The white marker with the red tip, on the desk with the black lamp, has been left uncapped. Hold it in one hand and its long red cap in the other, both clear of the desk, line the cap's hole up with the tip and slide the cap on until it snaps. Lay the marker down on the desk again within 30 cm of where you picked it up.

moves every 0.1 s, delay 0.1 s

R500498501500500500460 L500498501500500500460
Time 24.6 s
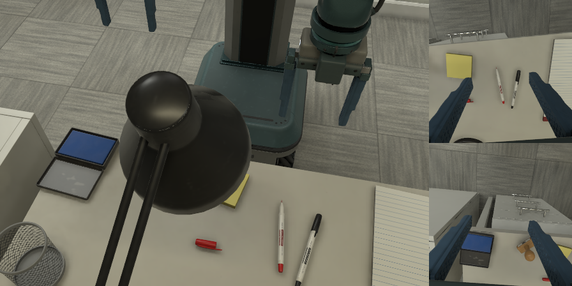C553 R459618410500600500598500481080e464555434 L536618352500600500598500480080e542555377

R503498497499503498460 L500498499498504500460
R507498492499507496460 L501498495495511499460
R512498485498511493500 L502497491492520498500
R517497479498515490466 L502496487490527497460
R519495476498518488500 L501495486489530495465
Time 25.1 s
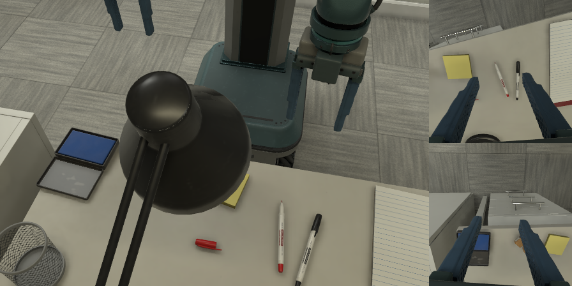C553 R462618405507600498595493470045e463555432 L537618349501600492592496460054e542555378

R520494475498519487500 L501494485488532493500
R519493476499518487500 L501492486488531492500
R519492476500518487500 L501491486488531491500
R518491476501517487500 L500490486488531490500
R518490476501517487500 L500489487489531489500
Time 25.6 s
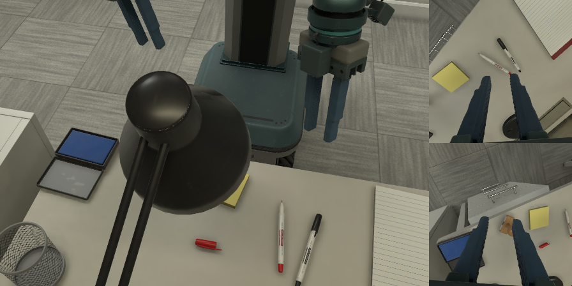C553 R472615392527596491576473441033e461555423 L537615341504595470554473421026e541555384

R518489476502517487500 L500488488489530488500
R517488476502517486500 L499487488489529487500
R516486476503516486500 L498486488489529485500
R516485477504516486500 L498485489489528484500
R516484477505516486500 L498483489489528483500
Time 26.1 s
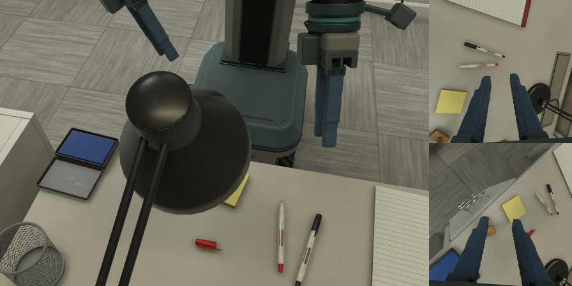C553 R481610379546587484546461420033e458555414 L537610334504587450498450413026e541555389

R515484477505515486500 L497483490489527483500
R514483477505515485500 L497482491489527482500
R513482477506515485500 L496481492489526480500
R513481478507514485500 L496481493489525479500
R512481478507513485500 L495480494489524479500
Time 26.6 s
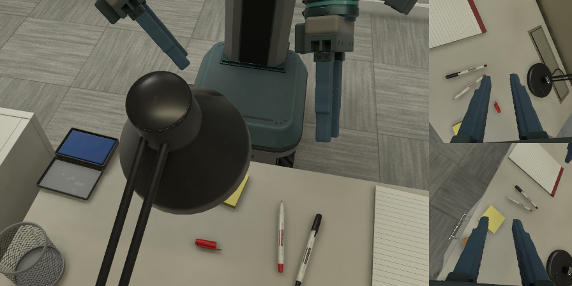C553 R489602366562575478512463408033e456555405 L535602329503574433443446438026e540555395

R511480478507513485500 L495479494488524478500
R510479479508513485500 L494479495488523477500
R510478479508512484500 L493479496489522477500
R509477479509511484500 L493478497488521476500
R508479481509510485500 L493479498489519478500
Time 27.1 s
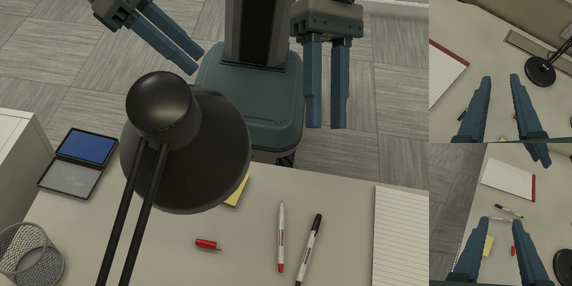C553 R495593354575560473482479404033e453555397 L532592326499559419407470479026e539555400

R506481483508509487500 L493481499490516480500
R505484487506507490500 L495484500492512484500
R503487491504505492500 L496487501494509488500
R502491496502502495500 L498491501496506492500
R501495499
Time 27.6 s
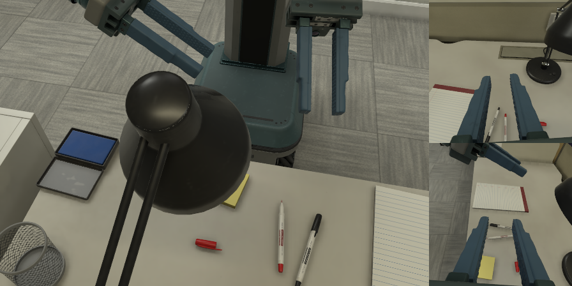C553 R497586347582549469467496406033e451555391 L529585325495548412400498505026e539555404

hold
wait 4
R501498502 L501497502
hold
hold
R500498501 L500498501500500500500
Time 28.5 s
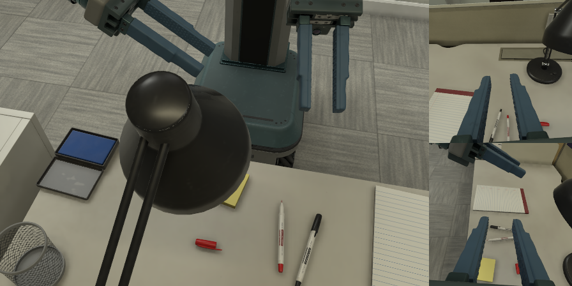C553 R497585347582548469467496406033e451555390 L529584325495547412400500506026e539555405

hold
L500499501
R500502501e500504500 L500502501e500504499
R500507501e500509500 L500507501e500509499
R500513501e500515500 L500512501e500515499
R500517501e500519500 L500517501e500519499
R500521501e501522500 L500521501e500522498
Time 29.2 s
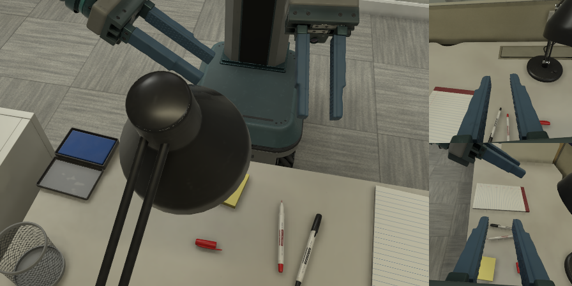C553 R497590347582548469467496406033e451558390 L529589325495547412400500506026e539558405

R500525501e501523500 L500525501e500523497
R501528501e502523499 L500528501e500523497
R501527501e502523499 L501527501e500523497
R500524501e501523500 L501524501e500523498
R500523501e500523500 L500522501e500523499
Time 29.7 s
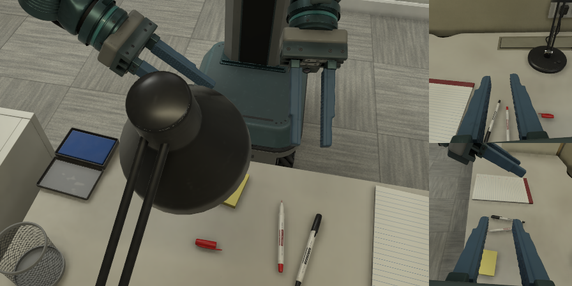C553 R497603347581549470467496406033e452570390 L529602325495548413400500506026e539570404

R500524501e500523500 L500524501e499523499
R500524501e501523500 L500524501e500523498
R500524501e501523500 L500524501e500523499
R500523501e500523500 L500523501e500523499
R500523501e500523500 L500523501e500523499
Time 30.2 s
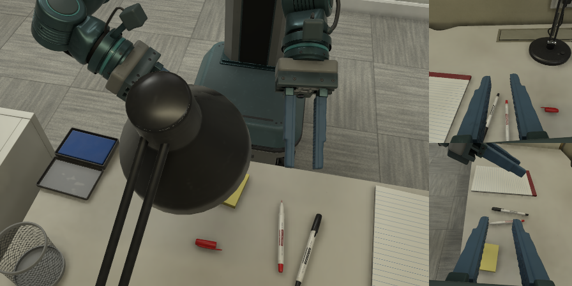C553 R497615347582549470467496406033e452583390 L529615325495548413400500506026e539583404

R500523501e500523500 L500523501e500523499
R501524501e501523500 L500523501e500523498
R501523501e501523500 L500523501e500523499
R500523501e500523500 L500523501e500523499
R500524501e500523500 L500524500e500523498
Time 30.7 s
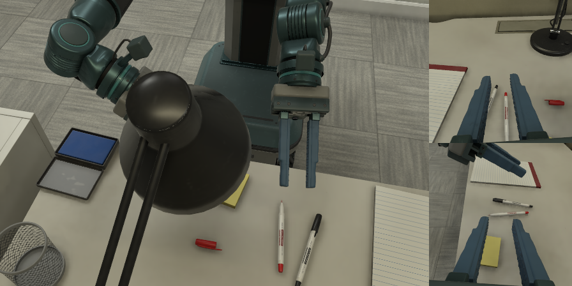C553 R497628347582549470467496406033e452595390 L529627325495548412400500506026e539595404

R500524501e501523500 L501524500e500523498
R501523501e501523500 L501523501e500523499
R500523501e500523500 L500523501e500523500
R500521501e499523500 L500521501e500523500
R500517501e498523500 L500517501e500523501
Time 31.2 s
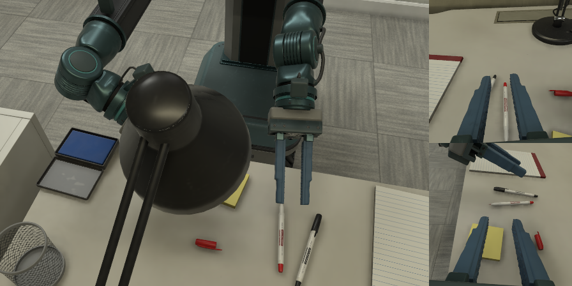C553 R497640347582549470467496406033e452608390 L529640325495548412400500506026e539608404

R500511501e499516500 L500511501e500516501
R500505501e500509500 L500505501e500509500
hold
hold
hold
hold
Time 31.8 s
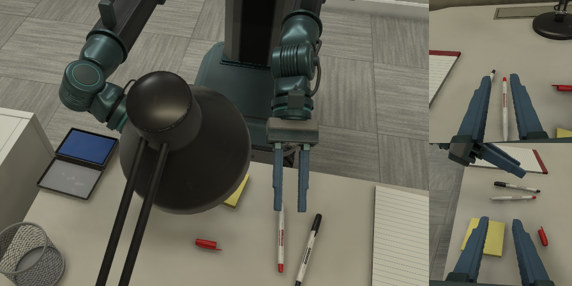C553 R497645347582548469467496406033e451615391 L529644325494547412400500506026e539615405

R499498490500501500500
R499497478501503499500
R498497465501504499500 L501498501
R497497458501504498500 L501498502
R497497459501503498500
R497496465501503499500
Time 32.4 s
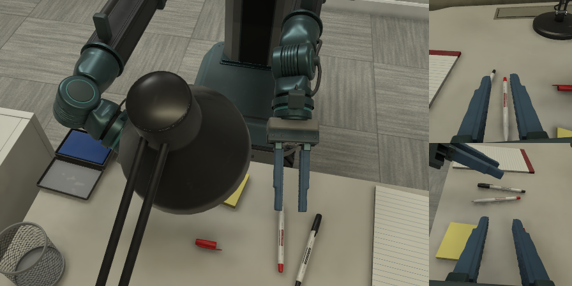C553 R496645334582547466463498407033e450615379 L529644325495546412400500506026e539615405

R498496474501503499500
R498497482 L500497502500500500500
R499497492500501500500
R499497498500501500500
R500497501
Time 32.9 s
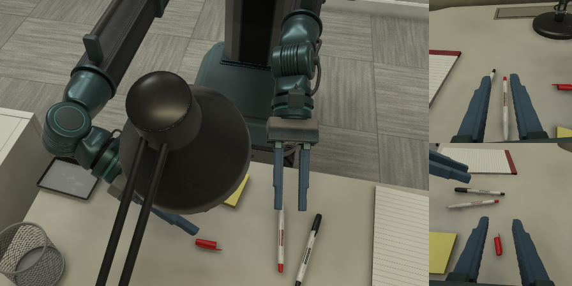C553 R495644321581546464460500408033e449615368 L529644326495546412400500506026e539615405

hold
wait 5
R500500500 L500500500
R500506500e500509499 L500506500e500509499
R500515501e500516499 L500515501e500516499
R500522501e501522499 L501522501e500522499
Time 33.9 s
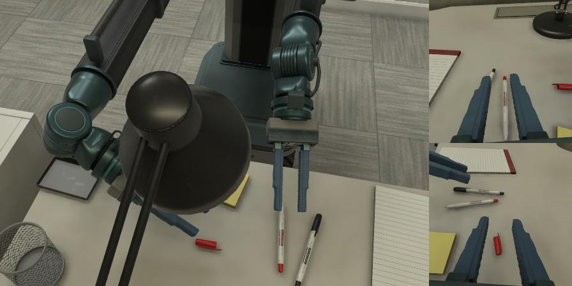C553 R495645321581546464459500409033e450616368 L529646326495546412400500506026e539616405

R500524501e501523499 L500524501e500523498
R500522500e500523499 L500522501e500523499
R500516501e499520500 L500516501499500500500e500520500
R500507501e499511500 L500507501e500511500
L500500501
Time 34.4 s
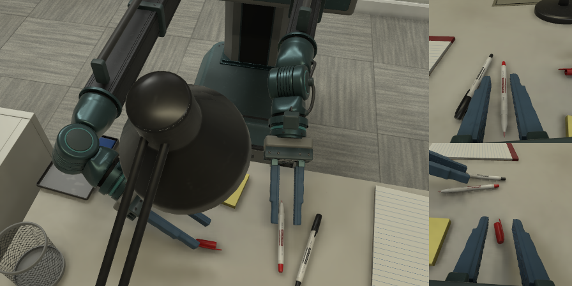C553 R495657321581546464459500409033e449628368 L529657326495546412400500506026e539628405

hold
hold
hold
R503501499500500502500 L499502496502500500500
R506506498501500504500 L498505491504500500500
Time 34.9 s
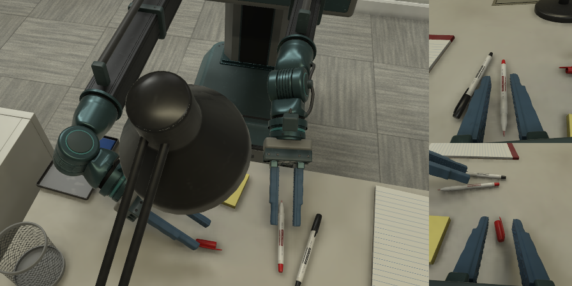C553 R495658321581546464459500409033e449629368 L529658326495546412400500506026e539629405

R508510497503500506500 L498509489506500500500
R506512498503500507500 L498511491507501500500
R504510499503500506500 L499510495506501499500
R502507500502500504500 L500507499505500499500
R500503501501500502500 L500503501
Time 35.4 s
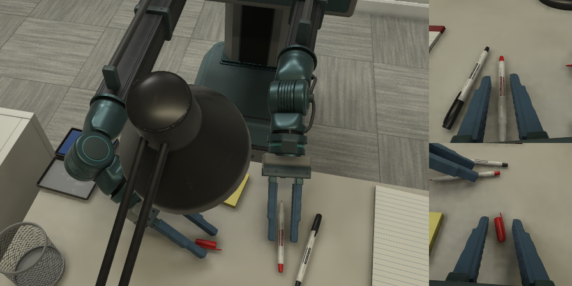C553 R498664320576556466459500409033e454629366 L528664321494555417400500507026e539629398

R500500501500500501500
hold
hold
R500498501500500500467 L500498501500500500474
hold
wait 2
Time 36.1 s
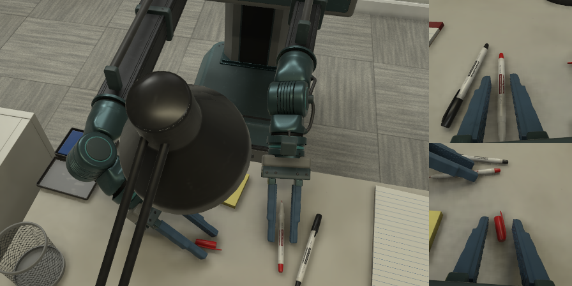C553 R498665319575557466459500409028e455629365 L528665321495557418400500507026e538629397

hold
hold
hold
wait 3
R500496501 L500496500
R500490501e500492498 L500490500e500492499
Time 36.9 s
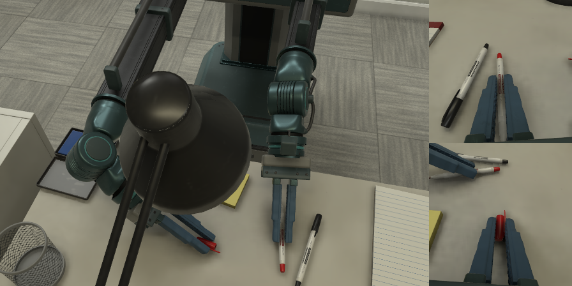C553 R498665320575557466459500409012e455629365 L528664321495557418400500507009e538629397

R500481501e499484499 L500481501e500484500
R500473501e499479499 L500473502e501479501
R500468501e498476499 L500468501e501476502
R500469500e498477499 L500469501e501477501
R500472500e499477499 L500472501e500477500
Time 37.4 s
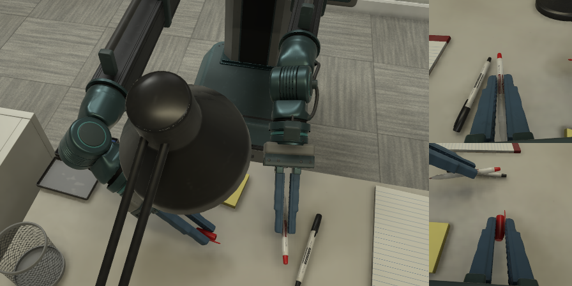C553 R498654320576556466459500409012e455620366 L528654321495555417400500507009e538620397

R500477501e501477498 L500477501e500477498
R501485501e502484498 L500485500e500484497
hold
hold
hold
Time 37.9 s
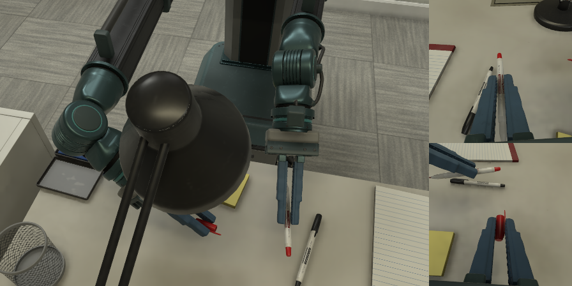C553 R498647320575557466459500409012e455611365 L528647321495557418400500507009e538611397

hold
R500497502501500499500 L501497502500499501500
R504496507505502497500 L502498503500495505500
R509495512510505494500 L504498505501490509500
R515493519515508491500 L507498506501484514500
R519492524519509489500 L510498508500480517500
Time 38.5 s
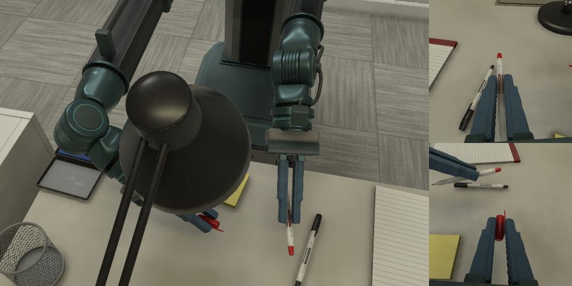C553 R500647322576556468456508410012e456611367 L529647322497557418400493499009e538611398

R521491527521510488500 L511497509499478519500
R520491527522509488500 L511496509498478519500
R519490527523509488500 L510495508497478519500
R519491526523509489500 L510495507496478519500
R519491526522508490500 L510493507495478520500
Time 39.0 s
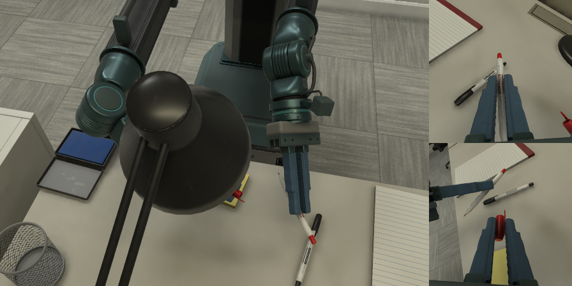C553 R510644335582551475448549430012e462611376 L534647326509556418415462465009e536611402

R518491526522507490500 L510493508494479519500
R515491523520507491500 L509492507493481517500
R513492520517506493500 L508492506494484514500
R510494516513504495500 L506494505495488511500
R508495511509502497500 L504495503496492508500
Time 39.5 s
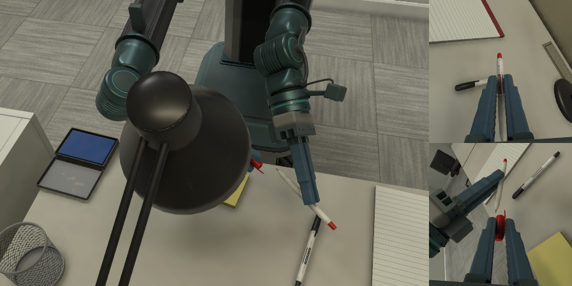C553 R518640347587546481451578461012e467611384 L539644329521552417448434446009e533611405

R504496506505501498500 L502496502498495504500
hold
hold
hold
R502500499497499501500
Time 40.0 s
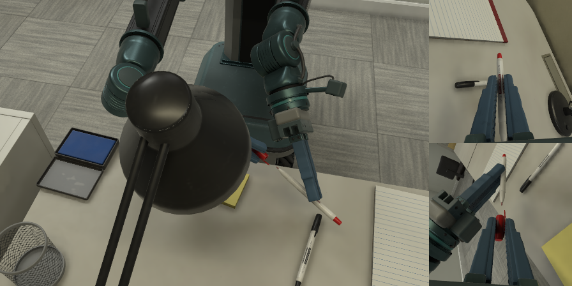C553 R520639350588544483453583470012e468611385 L540643330525550417457429444009e533611406

R505501498496499503500
R508501495496499502500
R509500492498500502500
R509500491499500501500
R509499492499500501500
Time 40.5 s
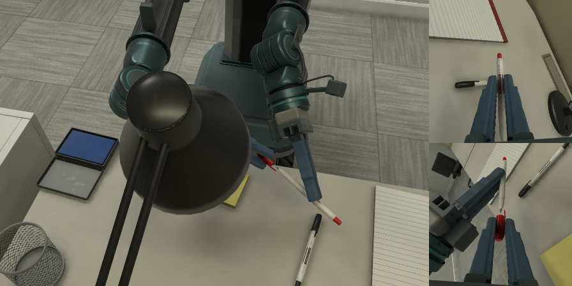C553 R523641347587546482451580465012e471611384 L540643330525551417457429444009e533611406

R508499493498500501500
R508500493
R507500493499500501500
R506499494
R507498494
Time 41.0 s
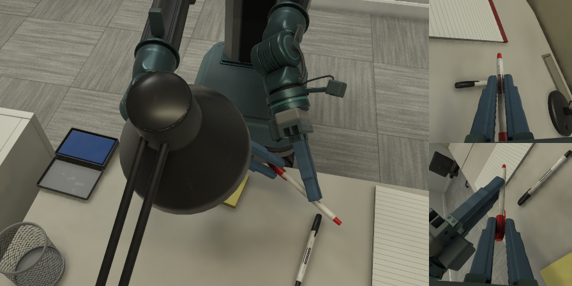C553 R527641343586547482449578464012e475611380 L540643330524551417457429444009e533611406

R508497495
R509497495
R509497495 L497498503500501501500
R510496495500501499500
R510496494
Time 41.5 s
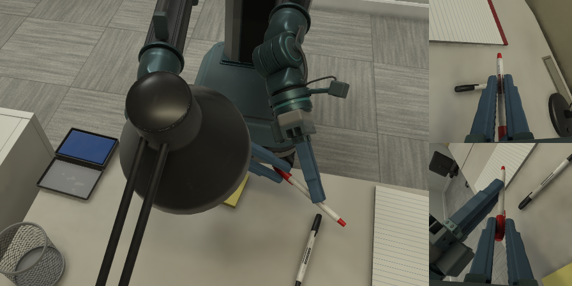C553 R530641341586547482449578464012e477611378 L541643329526550417457429444009e533611405

hold
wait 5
R508496496
R508496496500501499500
hold
hold
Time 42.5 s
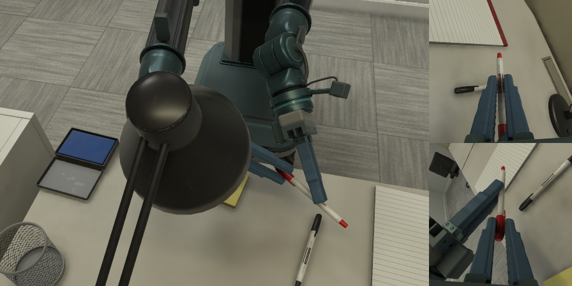C553 R530641341586547483450579465012e478611377 L541643329526550417457429444009e533611404

R507496496
hold
hold
hold
hold
hold
hold
hold
hold
hold
hold
hold
hold
hold
hold
R507496496
hold
hold
hold
hold
hold
hold
hold
hold
hold
hold
hold
hold
hold
hold
R507496496
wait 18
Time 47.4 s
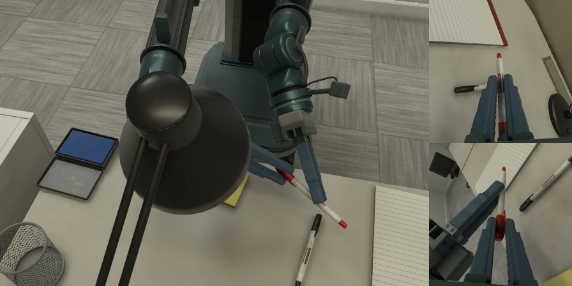C553 R531641340586547483450579465012e478611376 L541643329526550417457429444009e533611404

hold
hold
R507496496
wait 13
R507497496
hold
hold
R507496495
hold
hold
hold
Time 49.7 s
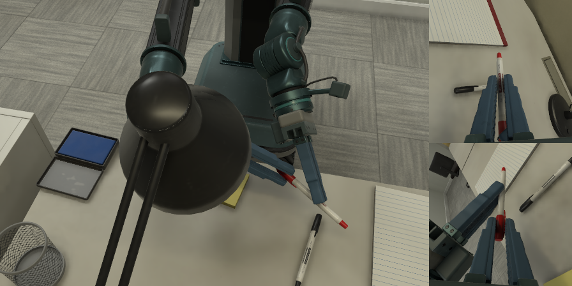C553 R531641340587547483450579465012e478611376 L541643328526550417457429444009e533611404

hold
hold
hold
hold
hold
R507497496
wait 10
R507496495
hold
hold
hold
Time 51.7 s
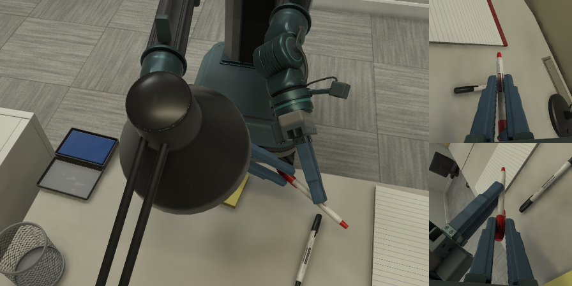C553 R531641340586547483450579465012e478611375 L541643328526550417457429444009e533611404

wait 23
R507496495
hold
hold
hold
hold
hold
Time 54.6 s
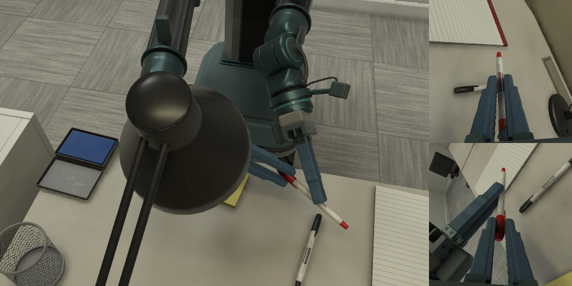C553 R531641339586547483450579465012e478611375 L541643328526550417457429444009e533611404

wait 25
R503497498498501500500
R500497500
R497498502
R497498502499500500500
R497498502
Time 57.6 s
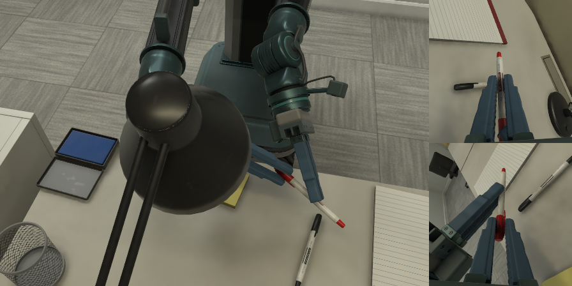C553 R530641340586548482449578464012e478611376 L540643329525550417457429444009e533611405

R497498501499500500500
hold
R499498500499501500500
hold
hold
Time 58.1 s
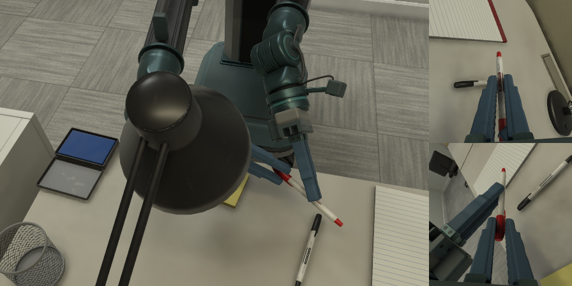C553 R529642341586548482449578463012e477611377 L539643330524550417457429444009e533611406

R499497500500500500510
R499497500500500500507
hold
hold
hold
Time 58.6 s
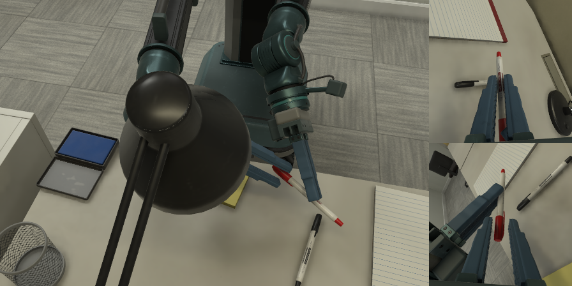C553 R529642340586548482449578463022e477611377 L540643330524550417457429444009e533611406

hold
R500498501
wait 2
R492496510501501499500
R483494518502501498500 L500498500500501499500
R475493515501502497500 L497500499503506494500
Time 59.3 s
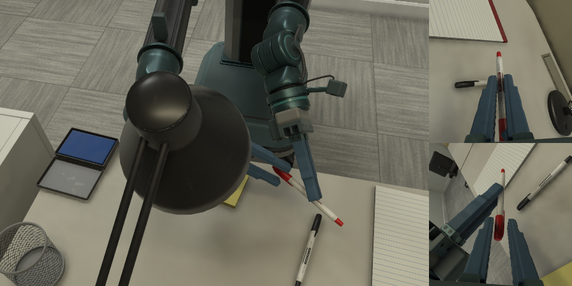C553 R528641341586547482449578464019e476611378 L540643330524550417457429444009e533611406

R474493505501502497500 L494503497506513488500
R475494493500503498500 L491504494508519483500
R477494485499504498500 L489505493508523479500
R478494481498504498500 L488504493507526477500
R478494480498504499500 L488503493506526477500
